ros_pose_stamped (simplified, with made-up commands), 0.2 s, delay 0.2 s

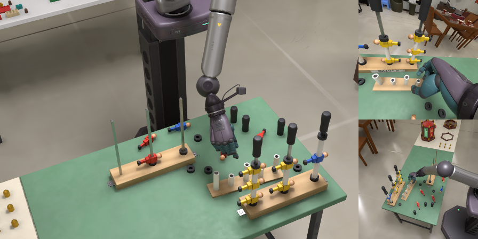R 681 -60 142, 17 34 -92, 89 -45 0, 19, tips 15 23 124, 15 71 125, 6 43 74, -10 40 66, -22 39 59. Base. Camera 1781 -709 1464, -68 28 -68, 41 91 -4
pose: {position: {x: 0.6808, y: -0.0604, z: 0.1418}, orientation: {x: -0.836, y: -0.514, z: -0.165, w: 0.103}}
gripper: {position: 0.0194}
thumb: {thumb_x: 0.0151, thumb_y: 0.0227, thumb_z: 0.1240}
index: {index_x: 0.0148, index_y: 0.0708, index_z: 0.1251}
middle: {middle_x: 0.0065, middle_y: 0.0434, middle_z: 0.0741}
ring: {ring_x: -0.0101, ring_y: 0.0402, ring_z: 0.0657}
little: {little_x: -0.0216, little_y: 0.0388, little_z: 0.0592}
base: {forward: 0.0000, left: 0.0000, turn_left: 0.000}

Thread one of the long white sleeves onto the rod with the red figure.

pose: {position: {x: 0.7008, y: -0.0303, z: 0.1199}, orientation: {x: -0.848, y: -0.492, z: -0.173, w: 0.098}}
gripper: {position: 0.0196}
thumb: {thumb_x: 0.0152, thumb_y: 0.0226, thumb_z: 0.1240}
index: {index_x: 0.0146, index_y: 0.0709, index_z: 0.1251}
middle: {middle_x: 0.0064, middle_y: 0.0434, middle_z: 0.0742}
ring: {ring_x: -0.0101, ring_y: 0.0403, ring_z: 0.0659}
little: {little_x: -0.0215, little_y: 0.0396, little_z: 0.0584}
base: {forward: 0.0001, left: -0.0001, turn_left: 0.000}
